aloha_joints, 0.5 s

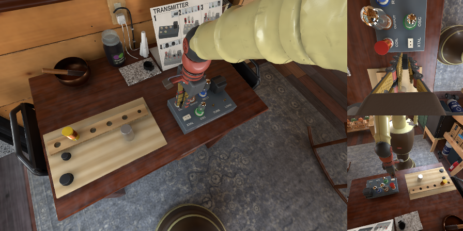R joints -3 29 28 77 0 45 75, 680 34 172, 0 1 -100, -96 -30 0, 12. Torso joints 255. Camera 381 183 707, 42 -17 -89, -19 -98 10
[-0.048, 0.509, 0.495, 1.340, 0.008, 0.792, 1.313, 0.09, 0.255]

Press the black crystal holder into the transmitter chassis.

[-0.004, 0.556, 0.540, 1.348, -0.001, 0.697, 1.275, 0.00, 0.255]
